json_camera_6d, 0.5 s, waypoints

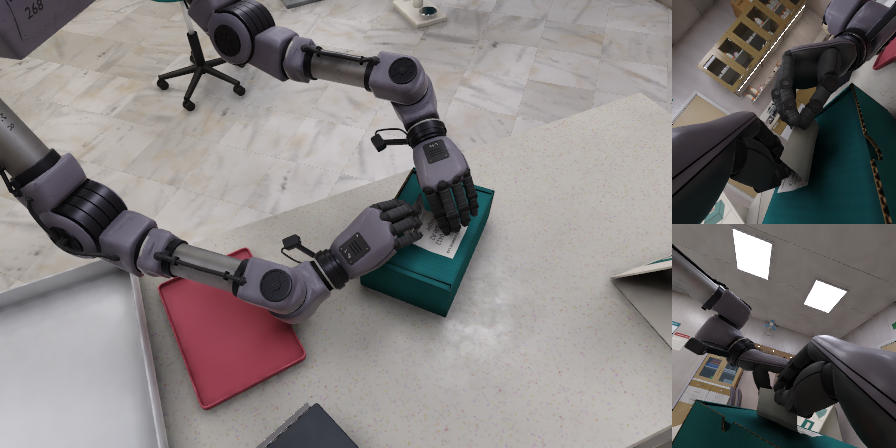R 110 -16 814, 75 -27 60, 37 -59 -72, 0, tips 15 43 123, 21 52 125, 5 50 125, -11 48 121, -28 48 109. L 182 2 830, 37 88 31, 6 -35 93, 0, tips 13 -47 122, 21 -51 125, 5 -52 126, -11 -51 122, -29 -52 110. Base. Camera 1487, -6 -65 -75
{"right": {"position": [0.110, -0.016, 0.814], "rotation": [-0.550, -0.760, 0.347, 0.367, -0.592, -0.717], "gripper": 0.000, "thumb": [0.015, 0.043, 0.123], "index": [0.021, 0.052, 0.125], "middle": [0.005, 0.050, 0.125], "ring": [-0.011, 0.048, 0.121], "little": [-0.028, 0.048, 0.109]}, "left": {"position": [0.182, 0.002, 0.830], "rotation": [-0.929, 0.323, 0.180, 0.058, -0.355, 0.933], "gripper": 0.000, "thumb": [0.013, -0.047, 0.122], "index": [0.021, -0.051, 0.125], "middle": [0.005, -0.052, 0.126], "ring": [-0.011, -0.051, 0.122], "little": [-0.029, -0.052, 0.110]}, "base": [0.000, 0.000, 0.000]}

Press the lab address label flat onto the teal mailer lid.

{"right": {"position": [0.106, -0.021, 0.812], "rotation": [-0.550, -0.760, 0.347, 0.367, -0.593, -0.717], "gripper": 0.000, "thumb": [0.014, 0.041, 0.123], "index": [0.021, 0.054, 0.125], "middle": [0.005, 0.053, 0.125], "ring": [-0.011, 0.050, 0.121], "little": [-0.028, 0.050, 0.109]}, "left": {"position": [0.178, 0.007, 0.837], "rotation": [-0.932, 0.315, 0.179, 0.056, -0.362, 0.931], "gripper": 0.000, "thumb": [0.019, -0.071, 0.109], "index": [0.019, -0.033, 0.117], "middle": [0.005, -0.041, 0.121], "ring": [-0.012, -0.051, 0.122], "little": [-0.029, -0.053, 0.110]}, "base": [0.000, 0.000, 0.000]}
